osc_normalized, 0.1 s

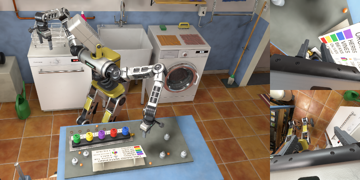R 251 -316 418, 0 0 -100, 0 -100 0, 110. L 166 596 135, 0 -1 -100, 100 8 0, 36. Base. Camera 991 1098 1316, -60 -46 -65, -66 75 8

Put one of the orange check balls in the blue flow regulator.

[0.000, 0.000, 0.000, 0.000, 0.000, 0.000, -1.00, -0.050, 0.144, -0.023, -0.001, -0.001, 0.099, 0.34, 0.000, 0.000, 0.000]
